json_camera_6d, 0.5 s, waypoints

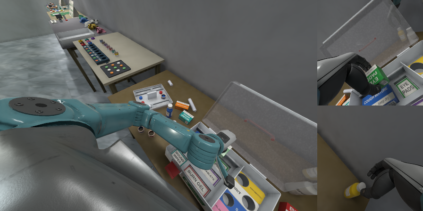R 701 224 380, 0 64 77, 67 -57 48, 43, tips 15 18 125, 21 76 125, 4 76 125. L 258 167 436, 29 55 78, -76 63 -16, 50, tips 15 -13 124, 21 -78 125, 5 -78 125. Base. Camera 592, 0 -64 -77
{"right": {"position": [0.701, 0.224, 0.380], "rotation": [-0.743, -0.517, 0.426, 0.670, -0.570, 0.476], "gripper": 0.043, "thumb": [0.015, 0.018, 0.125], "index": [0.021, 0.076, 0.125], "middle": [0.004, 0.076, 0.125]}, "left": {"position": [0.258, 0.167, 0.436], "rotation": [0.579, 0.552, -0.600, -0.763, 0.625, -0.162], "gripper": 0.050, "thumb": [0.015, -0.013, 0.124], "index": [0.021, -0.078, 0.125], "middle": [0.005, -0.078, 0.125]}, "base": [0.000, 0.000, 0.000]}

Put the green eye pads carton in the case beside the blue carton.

{"right": {"position": [0.701, 0.223, 0.380], "rotation": [-0.743, -0.517, 0.425, 0.670, -0.571, 0.475], "gripper": 0.043, "thumb": [0.015, 0.018, 0.125], "index": [0.021, 0.076, 0.125], "middle": [0.004, 0.076, 0.125]}, "left": {"position": [0.287, 0.245, 0.448], "rotation": [0.578, 0.550, -0.603, -0.763, 0.626, -0.160], "gripper": 0.035, "thumb": [0.016, -0.022, 0.124], "index": [0.021, -0.071, 0.124], "middle": [0.005, -0.075, 0.125]}, "base": [0.000, 0.000, 0.000]}
